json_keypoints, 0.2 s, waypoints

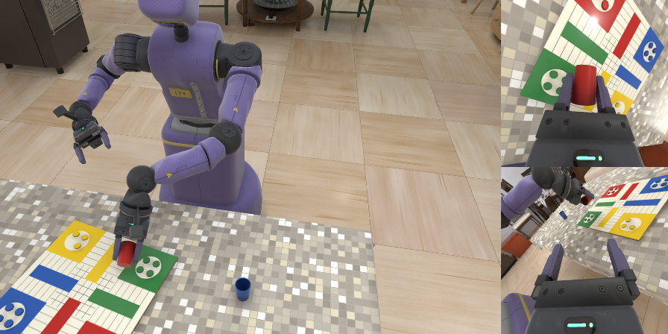R 345 -213 605, 78 61 -13, 54 -76 -37, 68. L 607 -20 549, 57 -14 -81, 20 -93 30, 33. Camera 1020 319 1252, -73 -11 -68, -17 99 2
{"right": {"points": [251.1, -286.4, 620.0, 321.3, -179.6, 621.1, 368.5, -246.5, 588.8]}, "left": {"points": [538.6, -3.7, 645.7, 612.6, -44.6, 556.5, 601.9, 4.8, 540.7]}}

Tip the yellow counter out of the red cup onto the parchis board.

{"right": {"points": [251.2, -286.2, 620.2, 321.2, -179.3, 621.1, 368.5, -246.2, 589.0]}, "left": {"points": [543.8, -29.0, 628.9, 613.3, -71.1, 537.4, 610.6, -24.2, 526.5]}}
